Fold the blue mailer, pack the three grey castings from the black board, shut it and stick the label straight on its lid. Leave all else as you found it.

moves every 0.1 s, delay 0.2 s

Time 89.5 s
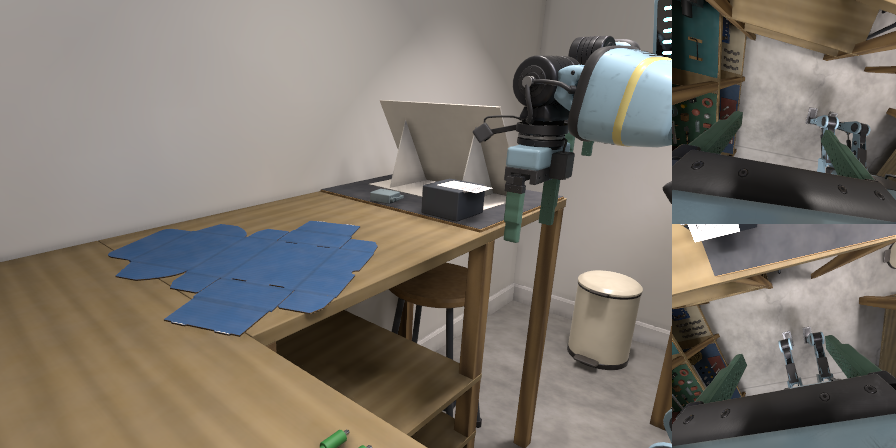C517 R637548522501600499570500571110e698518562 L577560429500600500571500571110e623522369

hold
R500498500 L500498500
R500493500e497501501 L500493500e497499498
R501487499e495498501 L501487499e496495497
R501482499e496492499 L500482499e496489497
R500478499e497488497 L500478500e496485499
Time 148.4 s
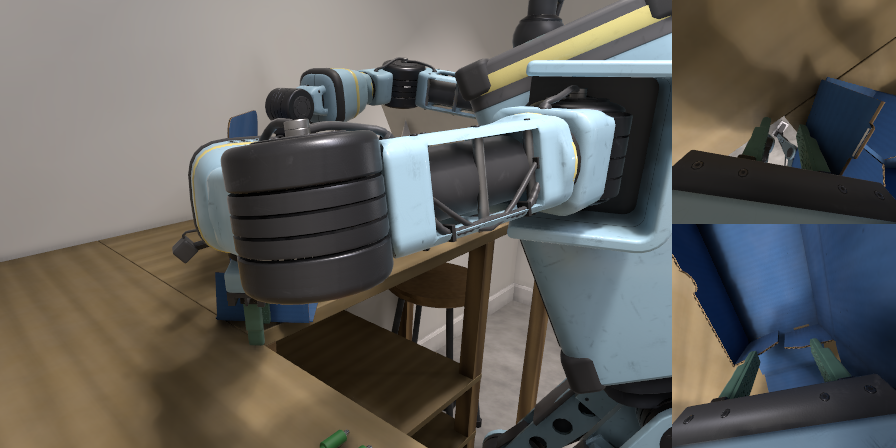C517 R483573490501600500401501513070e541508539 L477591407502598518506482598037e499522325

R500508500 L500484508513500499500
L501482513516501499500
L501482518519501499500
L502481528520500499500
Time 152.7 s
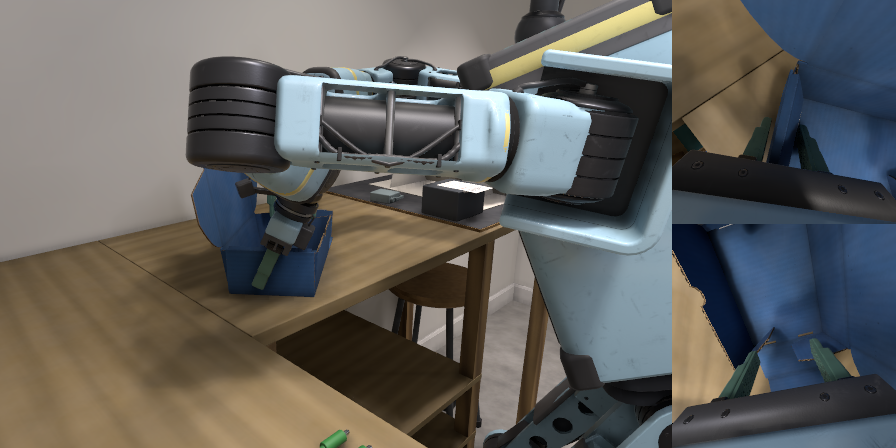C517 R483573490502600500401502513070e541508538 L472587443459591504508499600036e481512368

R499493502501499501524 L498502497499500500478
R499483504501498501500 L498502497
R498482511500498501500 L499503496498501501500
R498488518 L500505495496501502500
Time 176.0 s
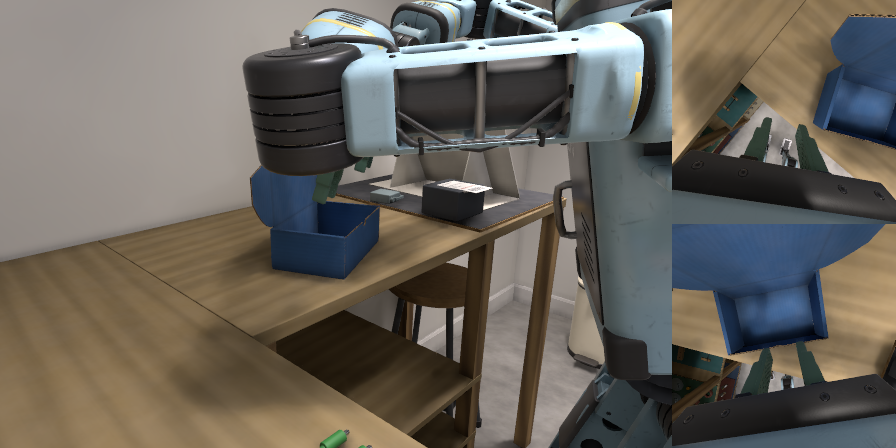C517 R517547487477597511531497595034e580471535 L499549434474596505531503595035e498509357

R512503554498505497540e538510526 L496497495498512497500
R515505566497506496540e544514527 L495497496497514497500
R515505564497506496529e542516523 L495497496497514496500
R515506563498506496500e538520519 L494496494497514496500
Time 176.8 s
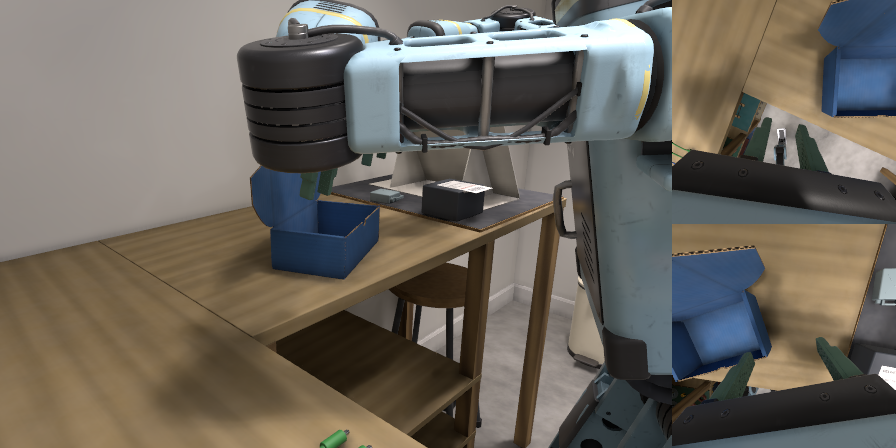C517 R526550526485599507542499591086e605482550 L496547431484598507559504581035e498507352

R514507563498506497500e513508503 L494495494497514496500
R515510562498506496500 L495498493496514496500
R514511562498506496500 L495496494497514497500
R514516562498506496500 L494497494497514497500
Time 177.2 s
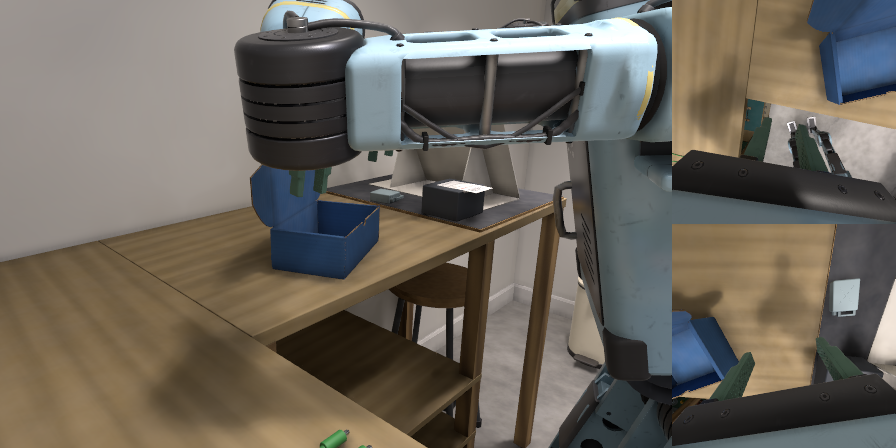C517 R533554554491600504550501587086e614487552 L493546428491599505575504566035e497506350

R513520559499506497500 L494497494497514496500
R511531551499506497500 L494497494497514496500
R508539540499505497500 L495497494497513497500e500491499
R504527522 L497498496498508498500e500491499
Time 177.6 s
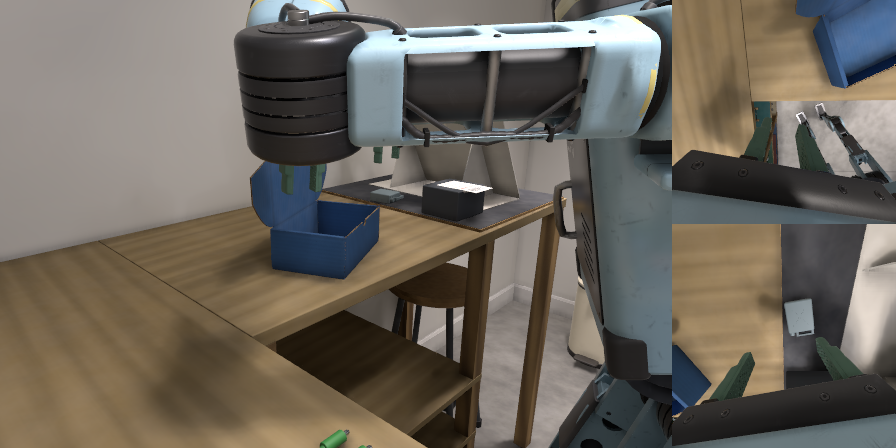C517 R539560581497600501557501582086e611492553 L491545425497600502588502548035e497505349

R500509507 Le500496499
hold
hold
hold
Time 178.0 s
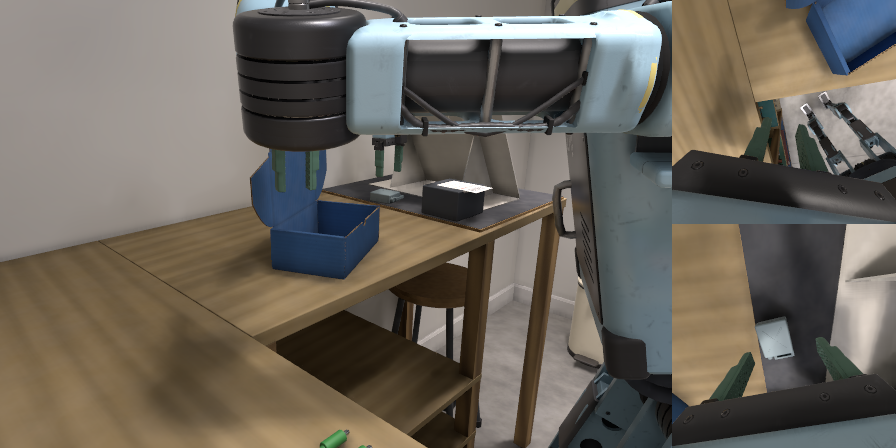C517 R541571592500600499561500579086e605497552 L490544424500600500593500537035e497502348

hold
L499501501
R499500500 L499501501
hold
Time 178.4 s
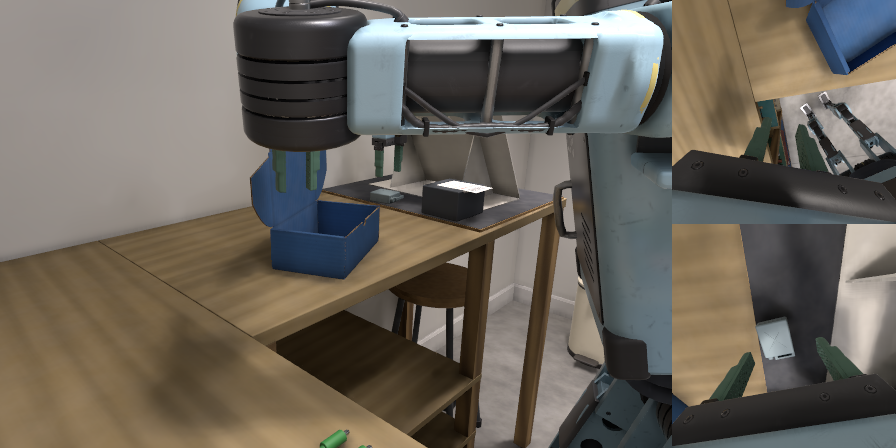C517 R541571592500600500561500579086e605497552 L490544424500600500593500537035e497502348

hold
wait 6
R501500500
hold
hold
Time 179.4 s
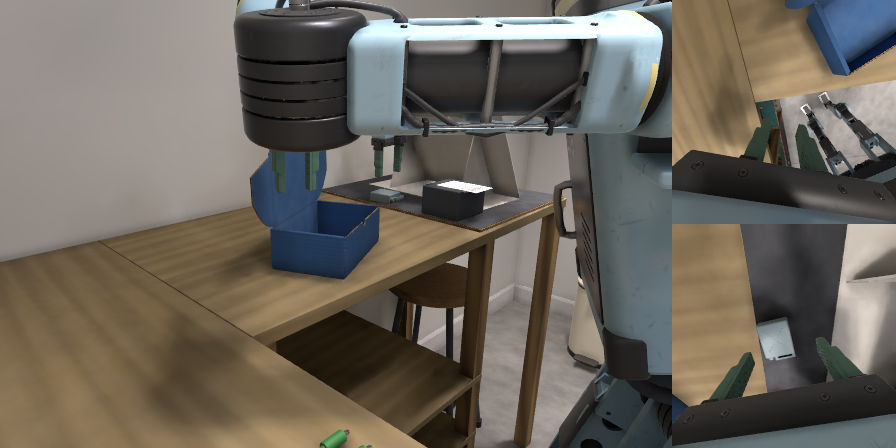C517 R541571592500600500561500579086e604497552 L489544424500600500593500537035e497502349

hold
R498513494
R497527488
R498533489
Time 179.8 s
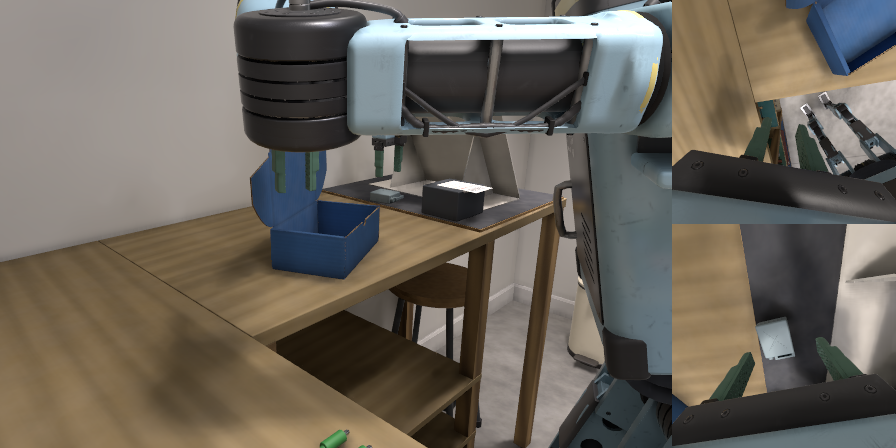C517 R541572592500600500561500579086e605497552 L489544424500600500593500537035e497502349

R499530494
R500525498
R500518500
R499509500
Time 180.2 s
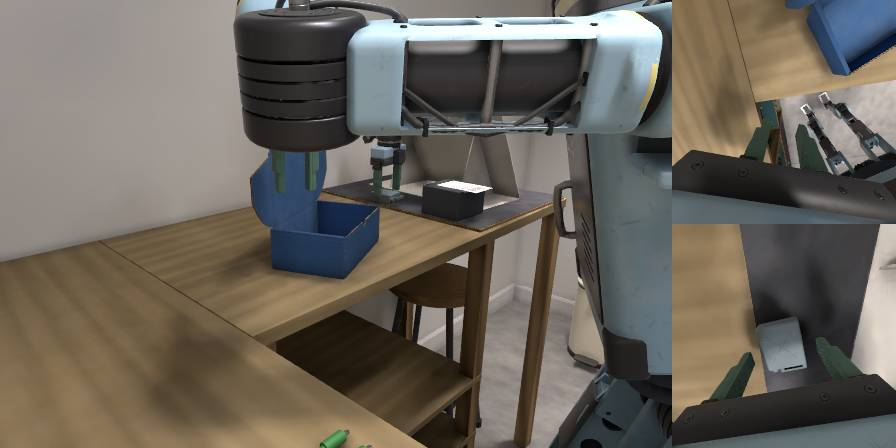C517 R540585588500600500561500579086e603501552 L489544424500600500593500537035e497502349

hold
R500500500
hold
R500500500500500500460
R500500500500500500460
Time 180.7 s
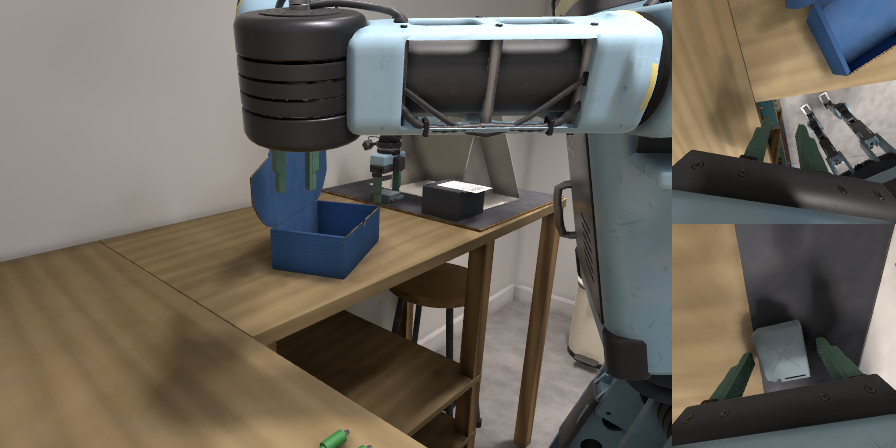C517 R540589588500600500561500579086e602504551 L489544424500600500593500537035e497502349

R500500500500500500464
hold
hold
hold
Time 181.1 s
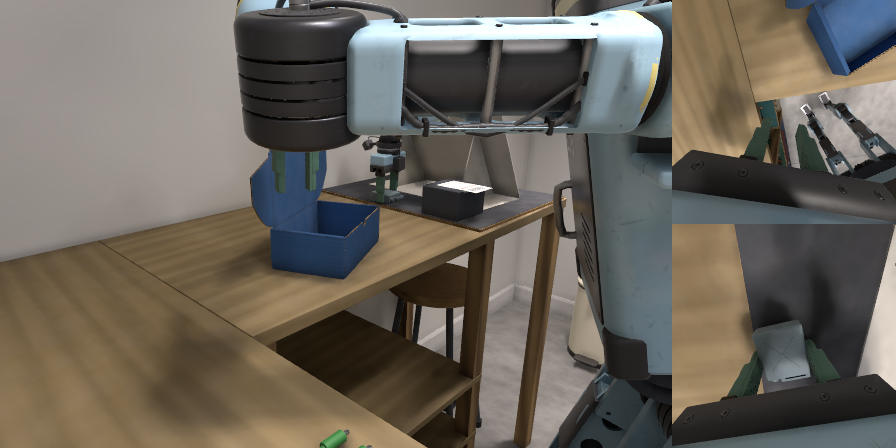C517 R540589588500600500561500579055e602504551 L489544424500600500593500537035e497502349

R500498499
R497487492
R493474481500499500500
R487467466500498501500 L500499500
R484468454501496501500e509481501
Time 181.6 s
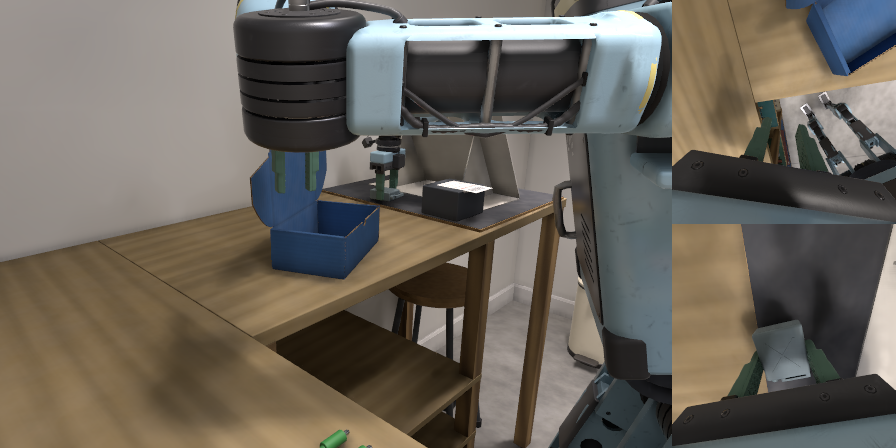C517 R539585585500600500561500579055e603503552 L489544424500600500593500537035e497503349

R481472447501495501500e503483500
R480475444500495502500e498486499
R480479443500495502500e491487497
R479478443500495502500
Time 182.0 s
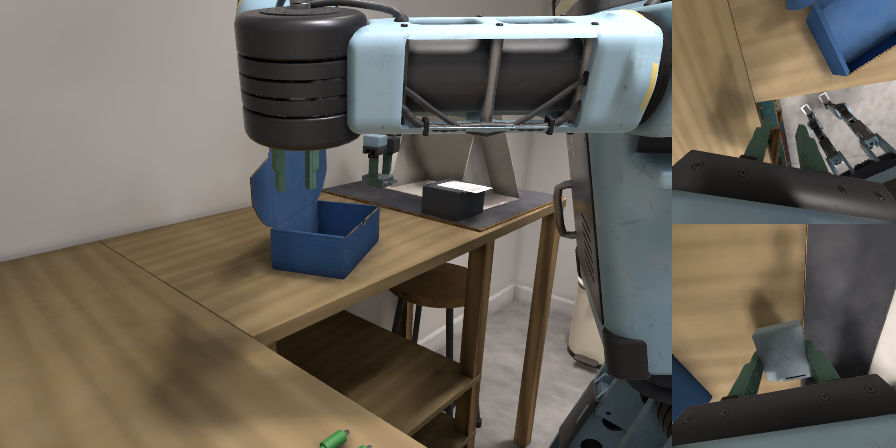C517 R532572565498600502556500583055e606495552 L489544424500600500593500537035e497502349

R480480442499495500500
R480482442499495500500
R478481442499495500500e472487489
R479482442499495500500e469485486
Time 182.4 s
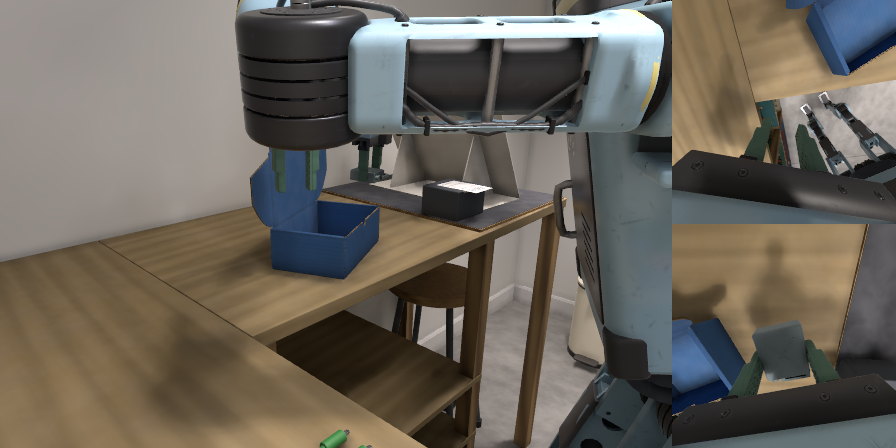C517 R523563540496600501550501587055e601490550 L489544424500600500593500537035e498502349

R479485441499495499500e466487483
R478488442499495498500e461489478
R476495443499495498500e457493474
R474504444500495498500e456498470
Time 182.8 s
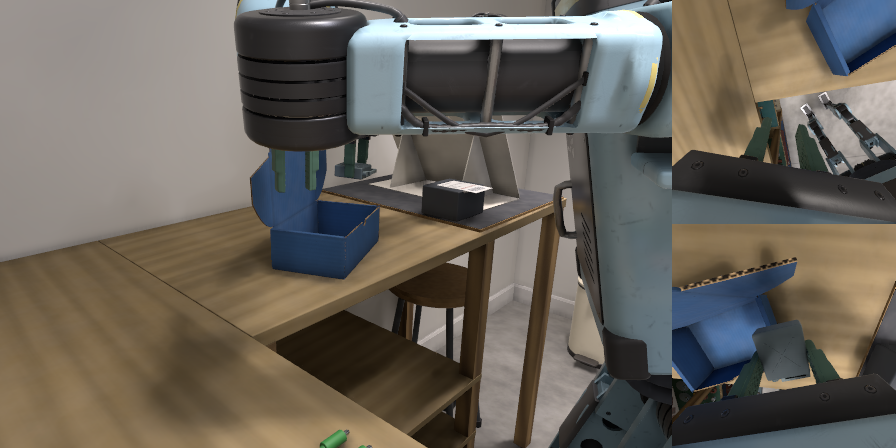C517 R514556514497600500543501590055e588484544 L489544424500600500593500537035e497502349

R475522452500496498500e458509470
R478531463500496500500
R488525480
R496509494
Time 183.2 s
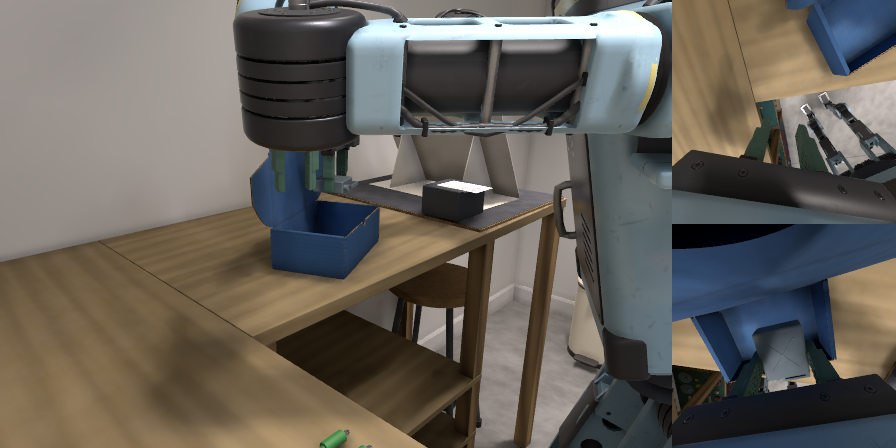C517 R503561492500600500537500593055e569484532 L489544424500600500593500537035e497502349

hold
hold
hold
hold
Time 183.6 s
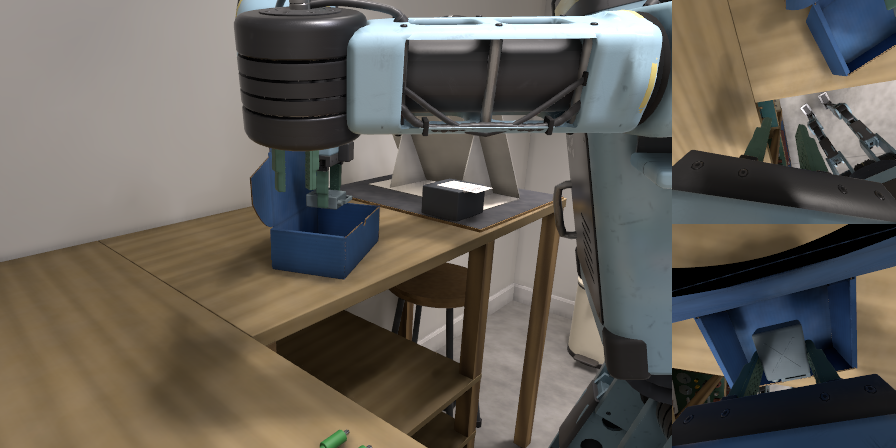C517 R501565489500600500535500594055e564487528 L489544424500600500593500537035e497502349

hold
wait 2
R499515501
R498530502
R499537501
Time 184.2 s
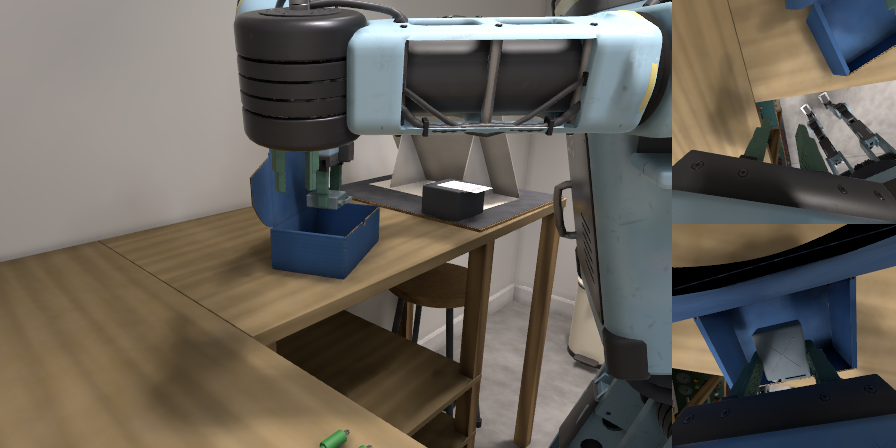C517 R501566489500600500535500594055e564487528 L489544424500600500593500537035e497502349

R499534500500500500500e494516496
R500532500e494515495
R500529500e495515496
R500522500e497512497
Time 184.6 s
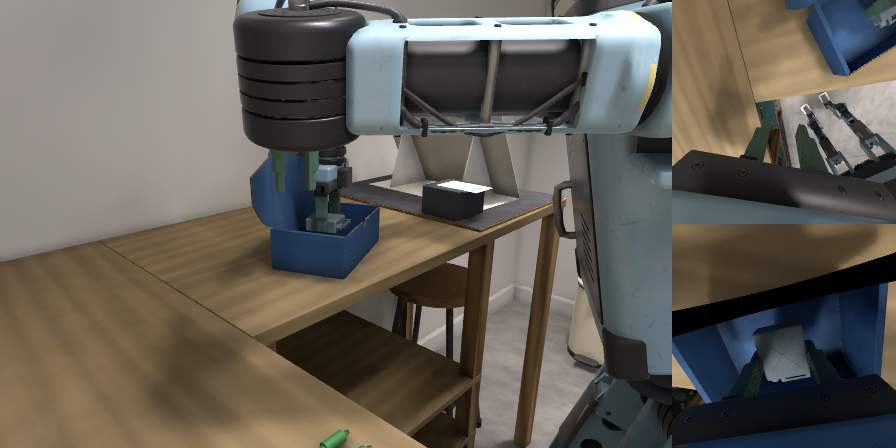C517 R501580489500600500536500593055e561495527 L489544424500600500593500537035e497502349

R500515500e498508498
R500506500
hold
hold
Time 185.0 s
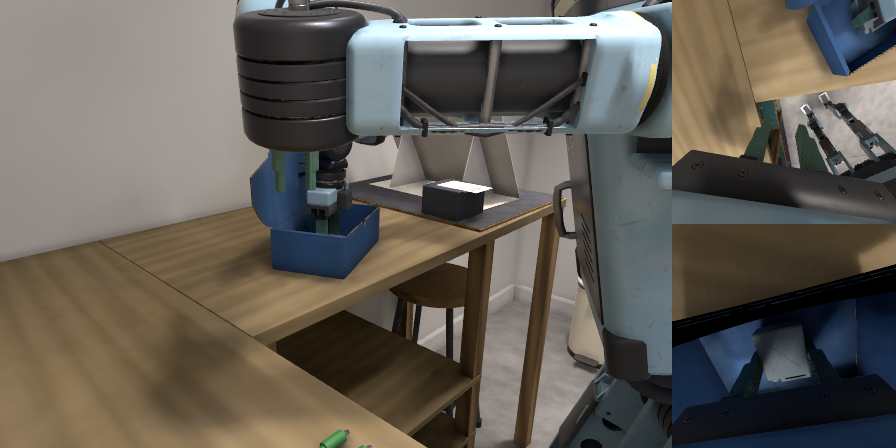C517 R501590489500600500536500593055e560500526 L489544424500600500593500537035e497502349

hold
R500501500500500500540
R500501500500500500540
R500500500500500500540
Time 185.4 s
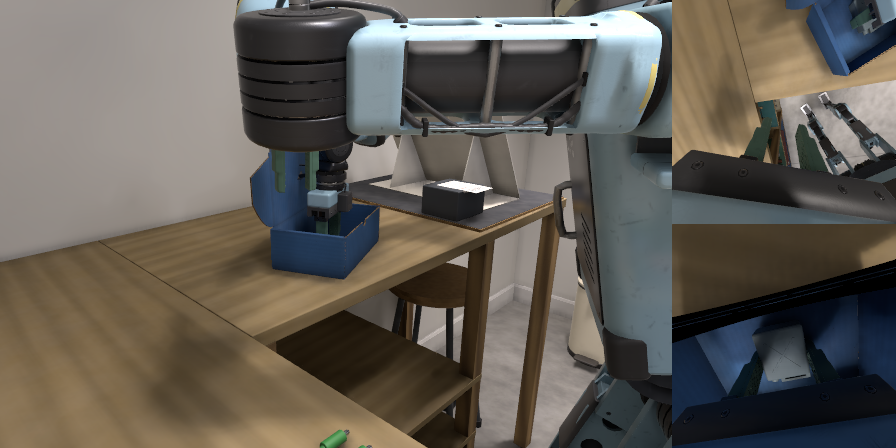C517 R501590489500600500536500593056e560500526 L489544424500600500593500537035e497502349

R500500500500500500528
hold
hold
R500498500
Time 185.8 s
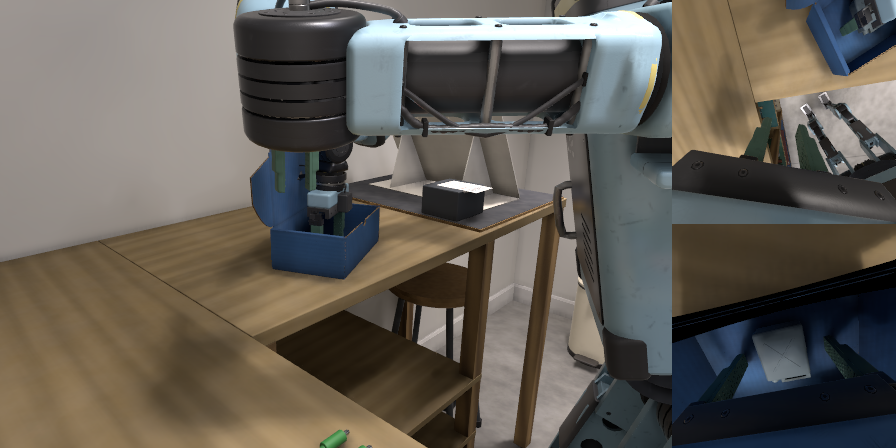C517 R501591489500600500536500593106e560501526 L489544424500600500593500537035e497502349

R500489500
R499477500
R499465500
R503457501499500500500e509475507
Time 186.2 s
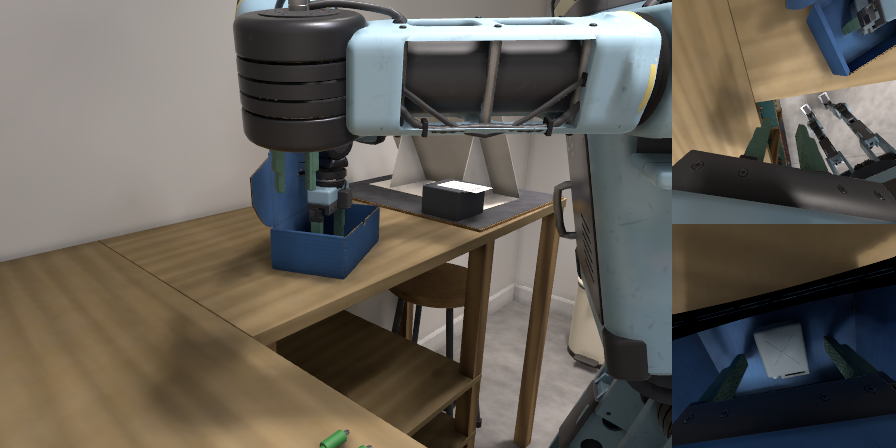C517 R501587489500600500535500593106e560500526 L489544424500600500593500537035e497502349

R515452508497498503500e525472521
R527452516493496507500e545475535
R534460521488495513500e564484544
R535467521484495519500e579498546
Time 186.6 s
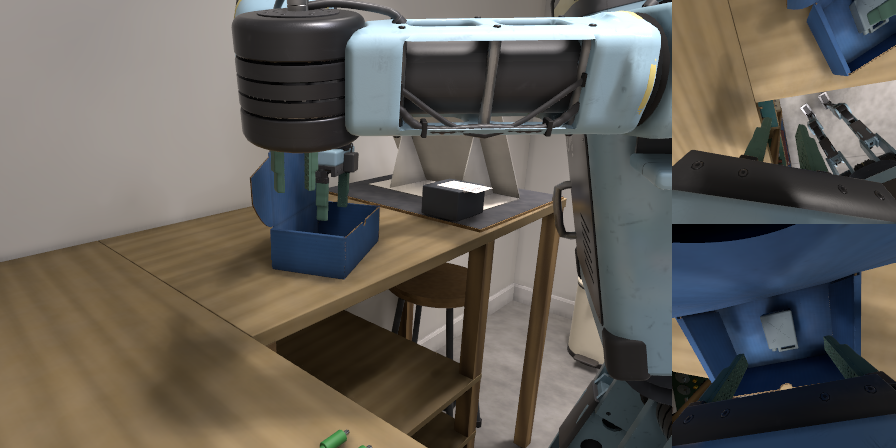C517 R505568491496600497533504594106e566490531 L489544424500600500593500537035e497502349

R537472521484495521500e587511540
R538472523486495522500
R540471525491495520500
R545473529498496514500
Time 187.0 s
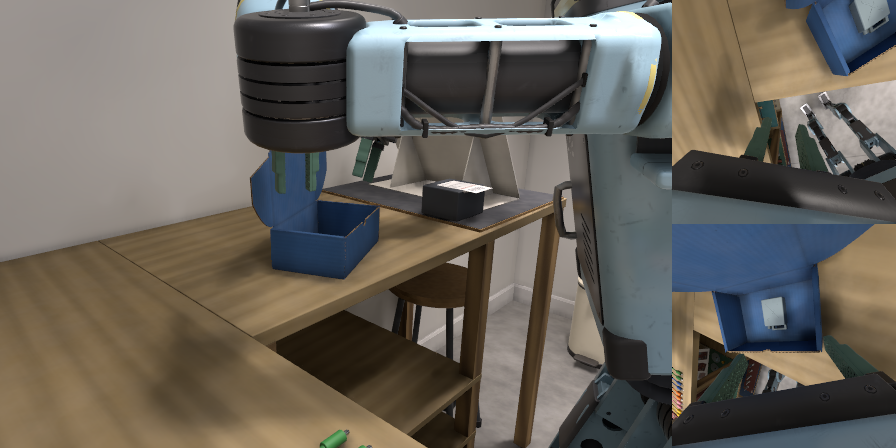C517 R520553501470592475521532592106e599488549 L489544424500600500593500537035e497503349

R548473532504496509500
R549473534508496506500
R549474535510497505500
R550475536511498505500
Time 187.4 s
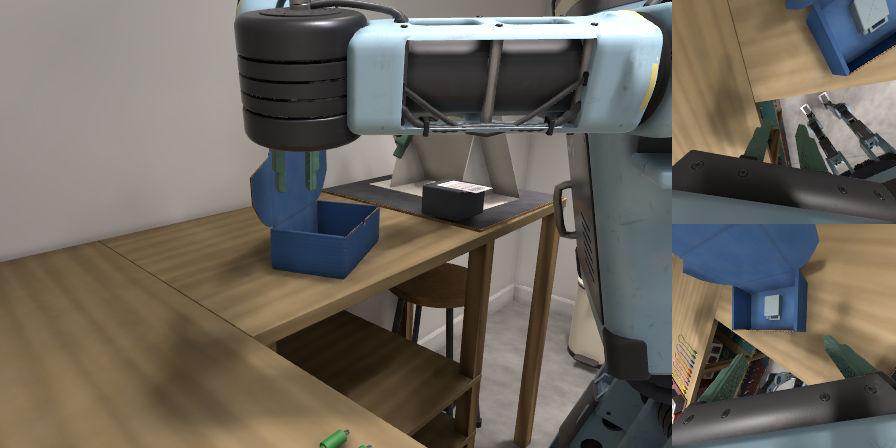C517 R540541514453583471508536593106e636497553 L489544424500600500593500537035e497502349

R550475537513498505500e549530478
R550475538515498504500e540531475
R550476538517499503500e533527475
R550476539519499501500e525522478
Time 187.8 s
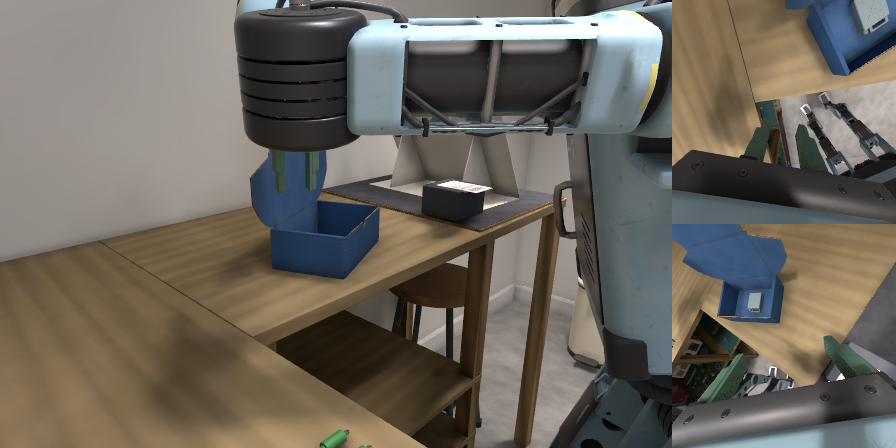C517 R562529529446583485501519598106e661509544 L489544424500600500593500537035e497502349

R551477540521500499500e519519480
R553479542522501497500e517514481
R555483542523502493500e518510482
R556489542524502489500e524497478
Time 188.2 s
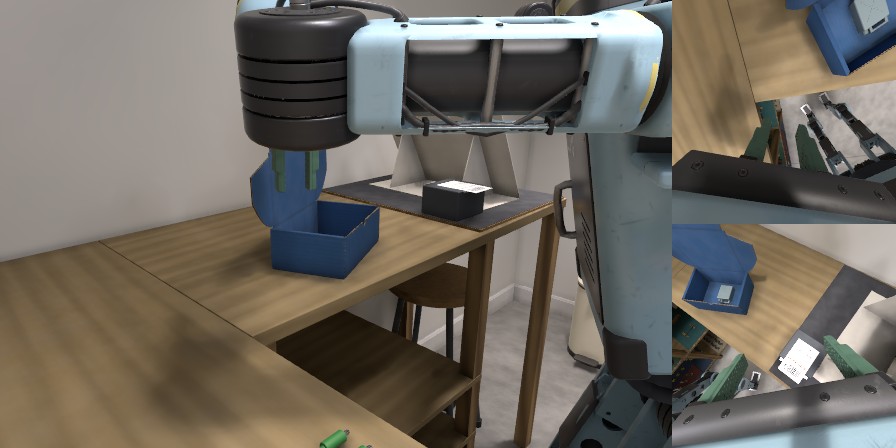C517 R584519546444583508500490599106e673520534 L489544424500600500593500537035e497502349

R557497541523502487500e529493472
R557512539520501484500e527500468
R555523536517501483500e522508467
R550537531512501483500e520512465
